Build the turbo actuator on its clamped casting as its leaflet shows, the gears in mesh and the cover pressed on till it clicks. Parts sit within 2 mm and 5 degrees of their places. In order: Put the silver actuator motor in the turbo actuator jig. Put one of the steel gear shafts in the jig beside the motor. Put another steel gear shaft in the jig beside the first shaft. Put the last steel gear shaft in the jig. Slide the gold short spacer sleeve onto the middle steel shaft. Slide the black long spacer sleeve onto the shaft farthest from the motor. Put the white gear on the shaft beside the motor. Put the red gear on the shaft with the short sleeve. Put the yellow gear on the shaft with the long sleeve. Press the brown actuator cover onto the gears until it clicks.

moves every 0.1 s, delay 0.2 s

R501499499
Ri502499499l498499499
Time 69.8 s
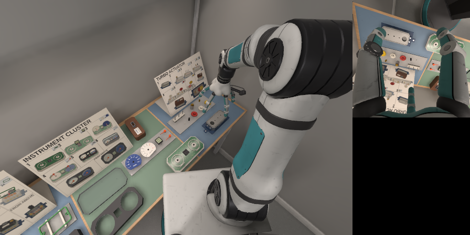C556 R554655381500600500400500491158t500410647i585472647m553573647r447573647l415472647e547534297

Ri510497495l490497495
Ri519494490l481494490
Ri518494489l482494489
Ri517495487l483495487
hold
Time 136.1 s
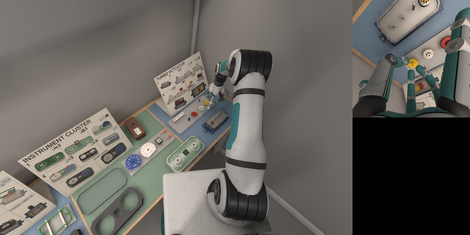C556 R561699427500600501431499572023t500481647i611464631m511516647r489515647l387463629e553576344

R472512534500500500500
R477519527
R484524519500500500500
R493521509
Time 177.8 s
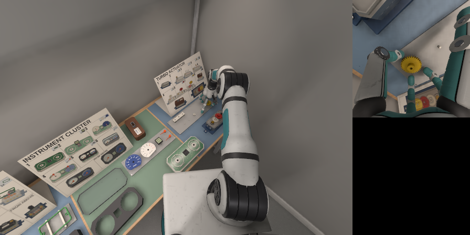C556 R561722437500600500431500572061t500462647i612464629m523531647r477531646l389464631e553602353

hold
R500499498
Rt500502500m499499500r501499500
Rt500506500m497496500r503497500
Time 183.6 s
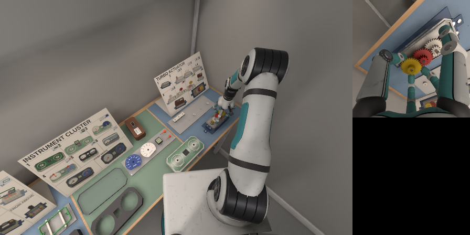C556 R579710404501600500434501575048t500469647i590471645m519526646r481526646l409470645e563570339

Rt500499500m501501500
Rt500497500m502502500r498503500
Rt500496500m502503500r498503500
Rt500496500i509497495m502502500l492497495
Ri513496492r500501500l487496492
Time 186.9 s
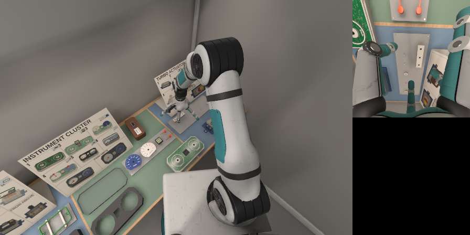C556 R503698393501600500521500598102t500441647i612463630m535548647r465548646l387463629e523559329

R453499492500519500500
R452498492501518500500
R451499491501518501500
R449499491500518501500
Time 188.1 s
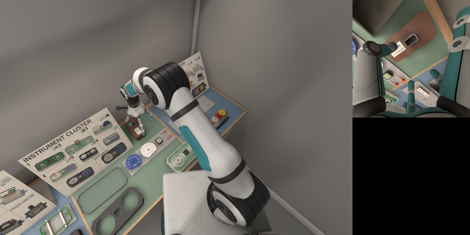C556 R444702384500600500578500562102t500441647i612463630m535548647r465548646l387463629e495574325

hold
hold
hold
hold
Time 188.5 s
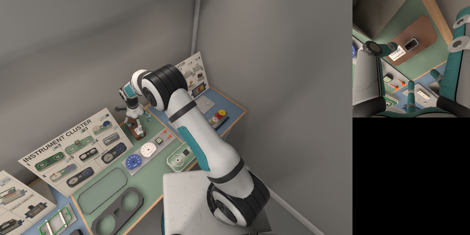C556 R443703384500600500578500562102t500441647i612463630m535548647r465548646l387463629e495574325

hold
R502499499
hold
R502498499
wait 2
R497504497
R493509495
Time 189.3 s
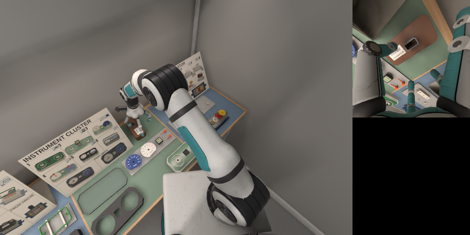C556 R443703384500600500578500562102t500441647i612463630m535548647r465548646l387463629e495574325

R488516492
R486520492
R490523493
R495522495
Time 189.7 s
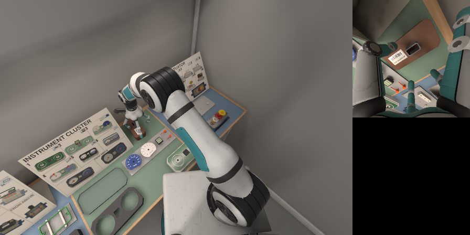C556 R440707382500600500578500562102t500441647i612463630m535548647r465548646l387463629e492577325

R499518497
R500512499
R501505500
hold
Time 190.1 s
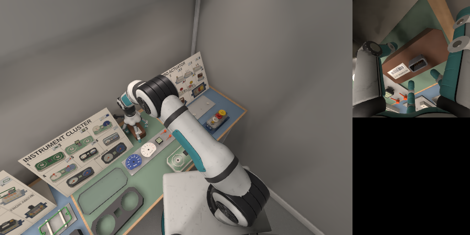C556 R436717380500600500578500562102t500441647i612463630m535548647r465548646l387463629e489585326

hold
hold
R500499498
Rt500502500m499499500r501498500
Rt500505500m497496500r503496500
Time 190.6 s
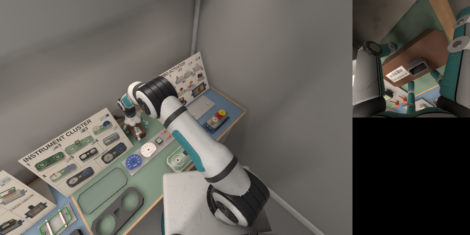C556 R436718380500600500578500562102t500441647i612463630m535548647r465548646l387463629e489586326

Rt500509500m495493500r505493500
Rt500510500m494491500r506491500
Rt500511500m493491500r507491500
Rt500511500m493491500r507491500
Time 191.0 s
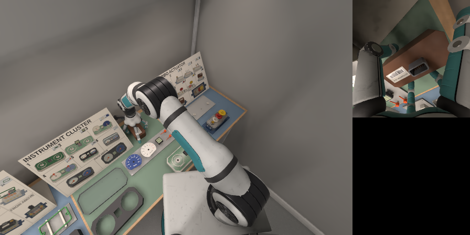C556 R436719380500600500578500562090t500448647i612463630m531543647r469543647l387463629e488586326

Rt500505499m497496499r503496499l501500501
Rt500519494i496501503m491486495r509487495l505501504
Rt500531487i494502505m484477490r516477490l506502505
Rt500535484i494502505m482474488r518474488l506502505
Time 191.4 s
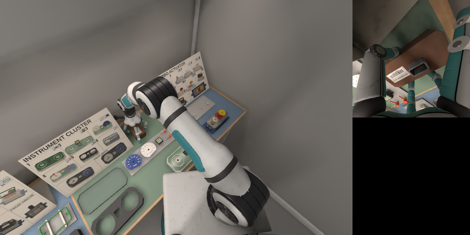C556 R436719380500600500578501562078t500453647i611464631m527538647r473538647l388464630e488586326

R501498499t500536484i494502505m482473488r517473488l506502505
R501497499i494502505m483472488l506502505
R501495499i494502504r517472488l506502504
R501492499i494502504l506502504
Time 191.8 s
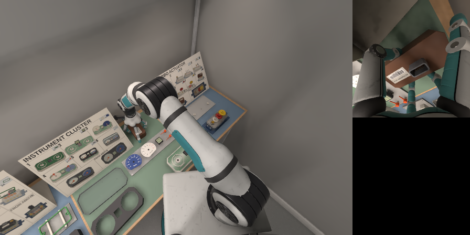C556 R436719380500600500578500562076t500455646i605466636m526538646r474538646l395466636e489586326

R503489500i494502504m484471488r516472488l506502504
R509484503i493502504l507502504
R518479508i494502504r516471488l507502504
R529474512500499500500
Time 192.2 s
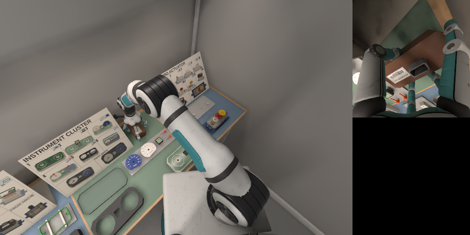C556 R438714380500600500578500562076t500455646i597468641m526538646r474538646l403468641e490582326

R539472513500496500500i495502503l505502502
R546475512500491500500i497501502m485471488r516471488
R550481510500486500500
R551487508500482499500
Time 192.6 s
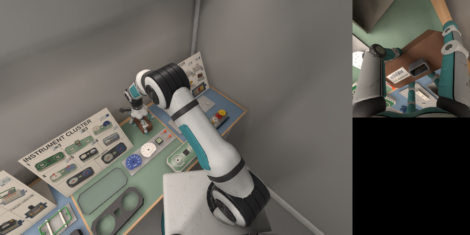C556 R453704386499600500574501567076t500455646i597469642m526538646r474538646l410471645e500572326

R550490507500481499500
R548492506500482500500i498501501r515471488
R546492505500482500500
R545492505500481499500
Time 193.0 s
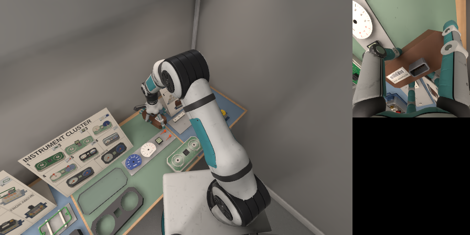C556 R474700389499600500553501585076t500455646i597469642m526538646r474538646l411471645e510564328

R544493505500481499500i496501502m486470488
R542493505500482500500
R541493505500482500500
R541492505501481500500i495501503r514470488
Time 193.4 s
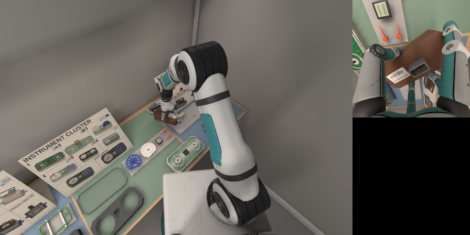C556 R493697392500600500527501596076t500455646i597469642m526538646r474538646l411471645e520559328

R542493504500481500500
R541493505500482500500
R541494505500482499500i496501502m487470488
R541494505501481499500
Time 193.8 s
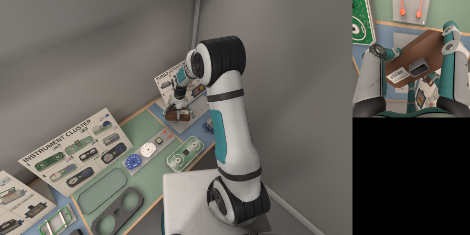C556 R510694394499600500500500600076t500455646i596469642m526538646r474538646l411471645e529556328

R542494505500481500500
R543495505500482500500
R545496505500482500500i495501503
R546496505500482499500
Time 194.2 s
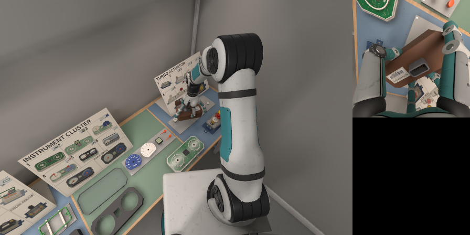C556 R526693397499600500475500597076t500455646i596469642m526538646r474538646l411471645e535555328

R547497505500481499500
R549498506500481500500i496501502m488469488r513470489
R551499506500482500500
R550500506501484500500
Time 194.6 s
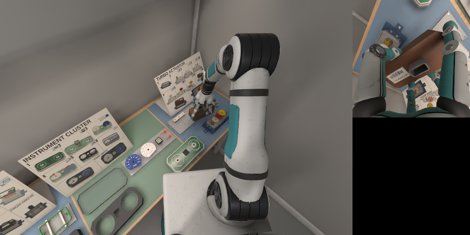C556 R546692399500600500449500586076t500455646i596469642m526538646r474538646l411471645e544555329

R546502506501487500500
R532505504500492499500i495501503
R518507501
R506504500
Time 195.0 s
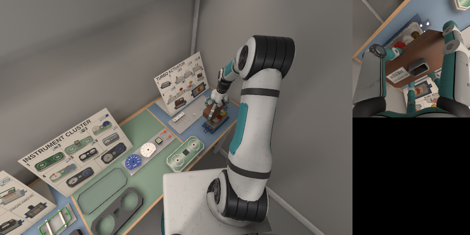C556 R567693402499600500431500572076t500454646i596469642m526538646r474537646l411471645e555558331

R501501499i496501502m489469488
hold
hold
hold
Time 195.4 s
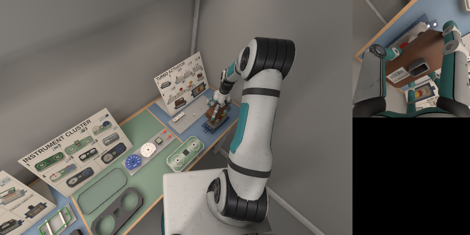C556 R569695402500600500431500572076t500454646i596469642m526537646r474537646l411471645e556559332

Ri495502503r512470489
hold
R499499499
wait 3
R503499497
R505500495m490469489r511470489
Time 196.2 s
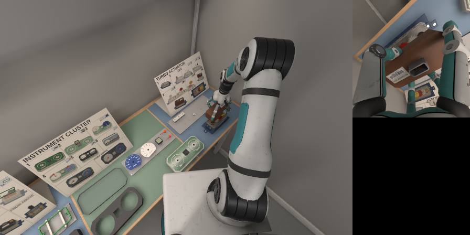C556 R568695402500600500431500572076t500454646i596469642m526537646r474537646l411471645e556559332

R507501493
R507501492499500501500
R506502493
R505503496
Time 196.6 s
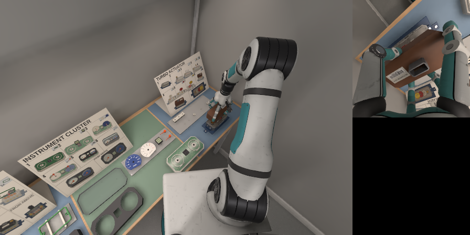C556 R571696400500600499431500572076t500454646i596469642m526537646r473537646l411471645e558559331

R502509497
R501514498
R500518499
R500518500
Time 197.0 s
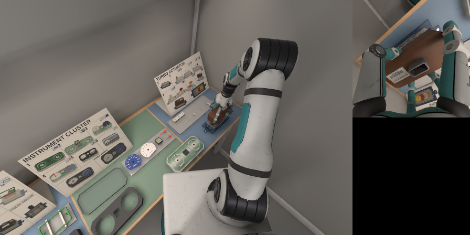C556 R572700399499600499431500572076t500454646i596469642m526537646r473537646l411471645e559561333

R500514499
R500509498
R500506499m491469489
R500505499
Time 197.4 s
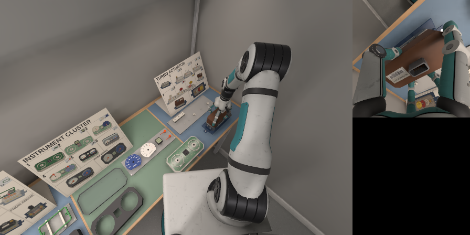C556 R572707399499600499431500572076t500454646i596469642m526537646r473537646l411471645e559565336

R500505499
R500505499
R500507499m492469489r510470490
R500510499
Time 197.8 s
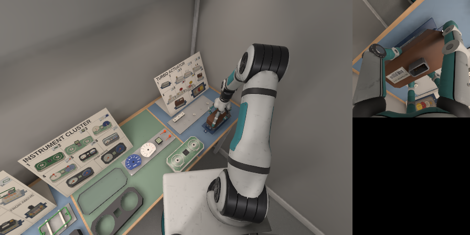C556 R572708400499600499431500572076t500454646i596469642m526537646r473537646l411471645e559566337

R500512499m481474488r518474489
R500514498
R500516498
R500517499500500500500
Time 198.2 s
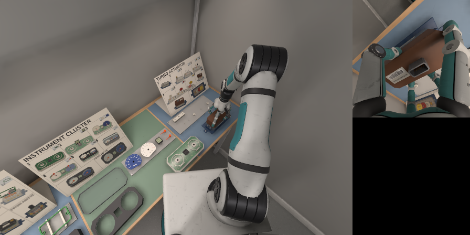C556 R572709400500600499431500572074t500454646i597469641m525537646r475537646l411471645e560567339

R500517499
hold
hold
R500512499
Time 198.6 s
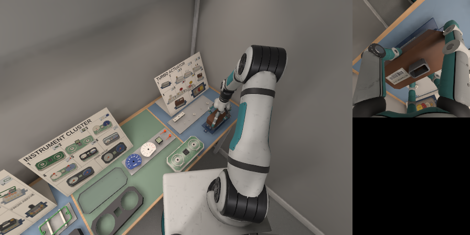C556 R572709401500600499431501572074t500455645i597469641m523538645r476538645l411471645e560568340

R500507499
R500502499
R500499499
R500497499
hold
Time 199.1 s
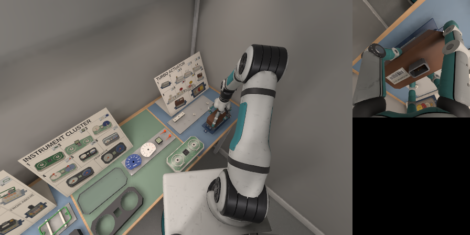C556 R572709399500600498431501572074t500455645i597469641m523538646r476538646l411471645e559567338

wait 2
R500499500t500527491i497501502m488479493r512479493
Rt500509498i499500501m496493498r504493498
Rt500499500i499500500m500501500r500500501
Ri499500500r500501500
Rm501500500r500501500
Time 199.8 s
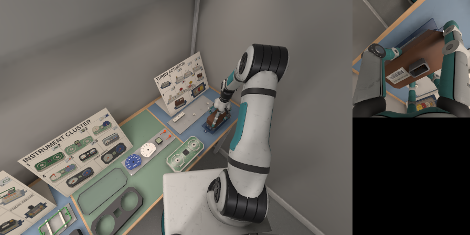C556 R572709399500600499431501572077t500452646i597469641m524539646r476539646l411471645e559566337

Rt500501500m501500500r499501500
Rt500498500i500500501m503502500r498502500l498499499
Rt500493500i505498497m507506500r494505500l491497496
Rt500492500i510497493m507505500l485495491
Rt500495501i510496492r495503500l485495490
Rt500499501i509496492l488496491
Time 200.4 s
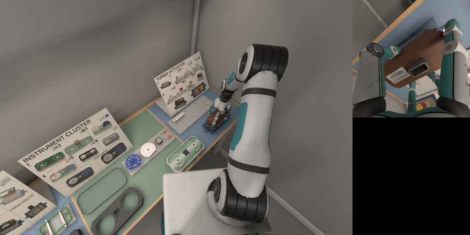C556 R572709399500600499431501572084t500449646i600468640m527542646r473542646l408470643e559566337

Ri507497494m501500500l490497493
R500499498t500499500i504499496m502501500r498502500l494498496
R500494499t500496500i504499496m503503500r497503500l496499497
R500487499r497503500
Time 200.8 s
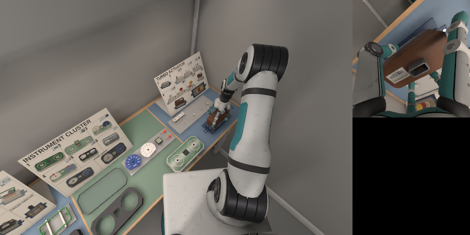C556 R572709399500600499431500572094t500445647i610464632m531545646r469544646l390464631e559566337

R500476499t500498500
R500468498
R500462499
R501460498
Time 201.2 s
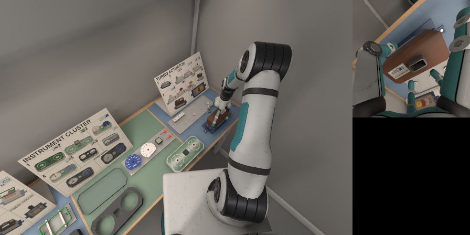C556 R572703399500600499431500572101t500441646i612464629m534547646r466547646l388464630e559563334

R505461494
R510464489
R516471484
R519478481
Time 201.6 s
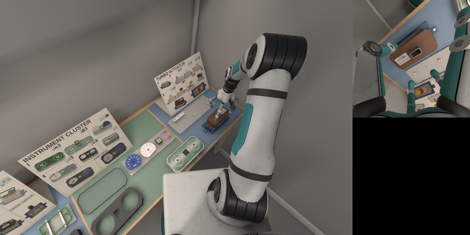C556 R573685398500600499431500572102t500441646i612463629m534548646r466547646l387464629e558551324

R516486483
R510492489
R505497495
hold
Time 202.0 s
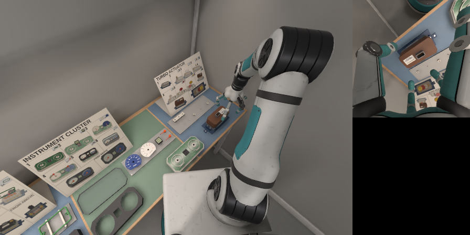C556 R579676391499600499431500572102t500441646i612463629m534548646r466547646l387464629e559546318

hold
R500499498
hold
R500499499
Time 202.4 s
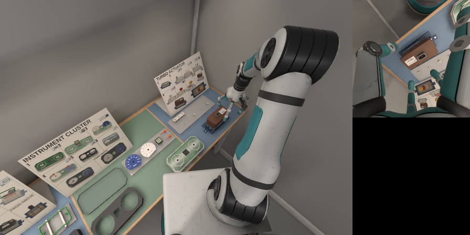C556 R580676390500600499431500572102t500441646i612463629m534548646r466547646l387464629e559546317

hold
hold
hold
hold
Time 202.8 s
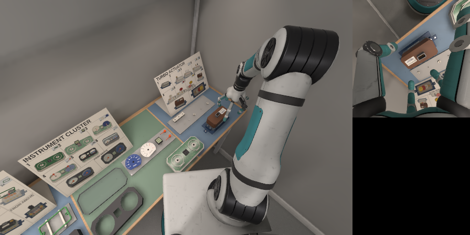C556 R580676390500600499431501572102t500441646i612463629m534548646r466547646l387464629e559546317

hold
hold
hold
hold
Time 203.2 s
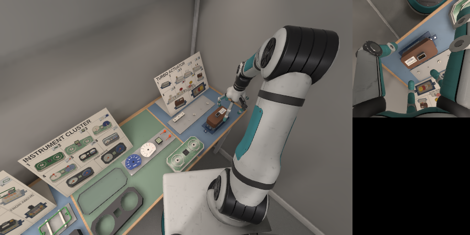C556 R580676390500600499431501572102t500441646i612463629m534548646r466547646l387464629e559546317

done
